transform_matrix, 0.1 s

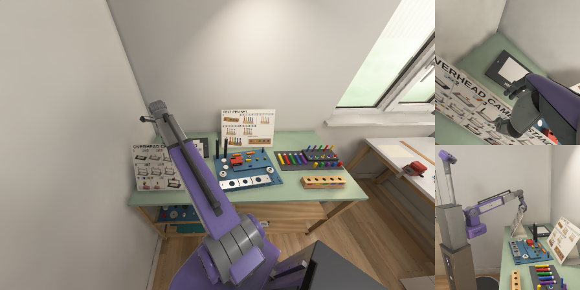R 646 -166 1090, -30 32 -90, 61 -66 -44, 50, tips 15 15 122, 24 80 123, 6 80 123, -9 31 78, -19 32 70. Base. Head -49 44. Camera 11 109 1667, 48 -54 -69, -75 -66 0
matrix: 0.730 0.615 -0.298 0.646 0.683 -0.656 0.322 -0.166 0.003 -0.438 -0.899 1.090; gripper: 0.050; thumb: 0.015 0.015 0.122; index: 0.024 0.080 0.123; middle: 0.006 0.080 0.123; ring: -0.009 0.031 0.078; little: -0.019 0.032 0.070
base: 0.000 0.000 0.000
head: -0.847 0.759

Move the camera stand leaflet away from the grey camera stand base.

matrix: 0.731 0.614 -0.298 0.645 0.683 -0.656 0.322 -0.164 0.002 -0.439 -0.899 1.084; ring: -0.009 0.031 0.077; little: -0.018 0.032 0.071
